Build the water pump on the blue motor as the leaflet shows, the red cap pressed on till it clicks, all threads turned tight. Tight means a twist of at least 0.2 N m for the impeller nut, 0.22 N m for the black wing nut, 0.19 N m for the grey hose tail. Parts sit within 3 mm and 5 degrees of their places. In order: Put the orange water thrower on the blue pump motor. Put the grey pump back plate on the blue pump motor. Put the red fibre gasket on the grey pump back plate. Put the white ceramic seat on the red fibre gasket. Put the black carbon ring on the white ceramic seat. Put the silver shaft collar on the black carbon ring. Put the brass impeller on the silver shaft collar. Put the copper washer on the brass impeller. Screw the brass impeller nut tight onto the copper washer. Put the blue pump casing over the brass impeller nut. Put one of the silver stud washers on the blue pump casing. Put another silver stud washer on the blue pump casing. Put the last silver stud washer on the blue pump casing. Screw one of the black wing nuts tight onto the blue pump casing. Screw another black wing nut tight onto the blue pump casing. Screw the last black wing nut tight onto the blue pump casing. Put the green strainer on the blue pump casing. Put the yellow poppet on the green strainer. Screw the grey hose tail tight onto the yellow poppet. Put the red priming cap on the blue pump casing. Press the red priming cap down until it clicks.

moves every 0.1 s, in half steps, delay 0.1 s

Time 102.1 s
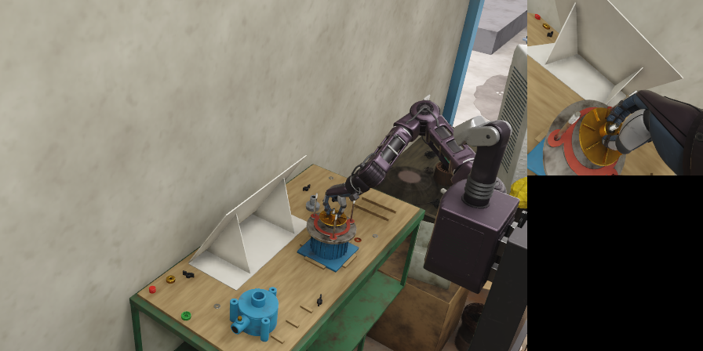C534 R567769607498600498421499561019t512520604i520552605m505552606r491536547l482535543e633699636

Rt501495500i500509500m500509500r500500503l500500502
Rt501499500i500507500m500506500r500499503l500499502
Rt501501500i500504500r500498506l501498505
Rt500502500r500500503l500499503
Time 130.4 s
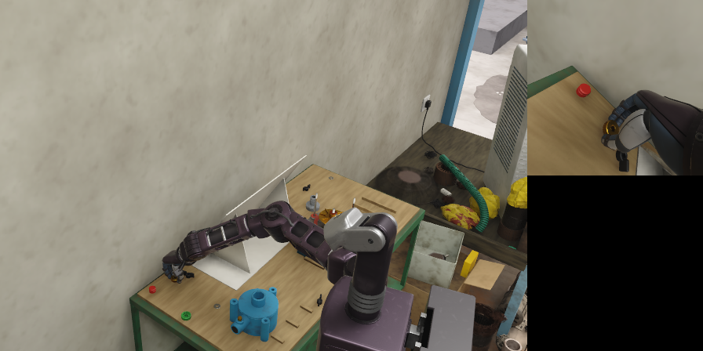C534 R446805566505600507421500562021t513521605i518555606m503554606r489554602l476557592e522729539

Rt501507498i500498499m500497498
Rt501513497i500496499m500496499
Ri500496499
Ri499495499m501495499r500499500
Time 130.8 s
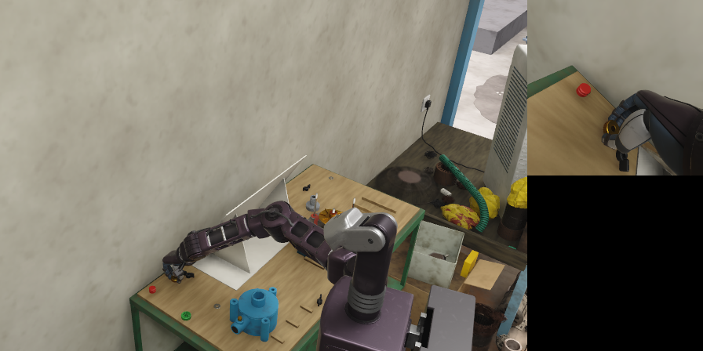C534 R447805566505600507421500562019t513522604i518554606m503554606r489548602l476550592e522729539

Rt500510498i499494498
R500484498e500486502
R500462498e505472507
R501432496t500510498i500496499m500495498e512454512
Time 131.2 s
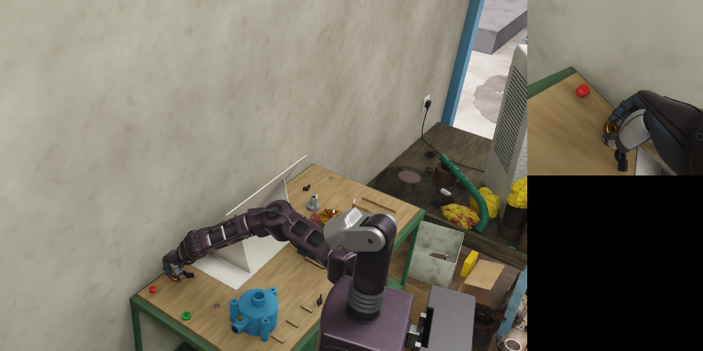C534 R446804566505600507421500562019t513522605i517554605m504554606r489548602l476550592e522728540

R503408496t500509498
R503396496
R501392496
R501388496500500498500t500511497
